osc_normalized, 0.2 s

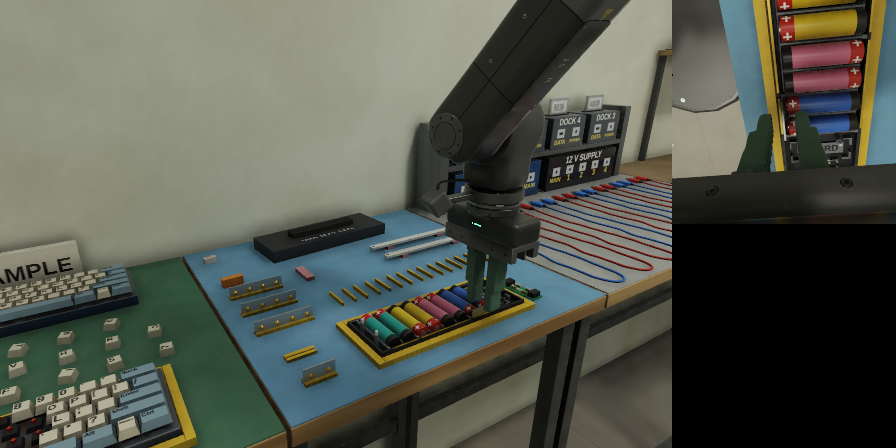R 389 -21 37, 0 0 -100, 100 0 0, 19. Base. Camera 17 410 337, 82 -46 -34, -50 -87 -2

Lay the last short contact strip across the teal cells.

[-0.004, 0.086, 0.056, 0.000, 0.000, 0.000, 0.65, 0.000, 0.000, 0.000]
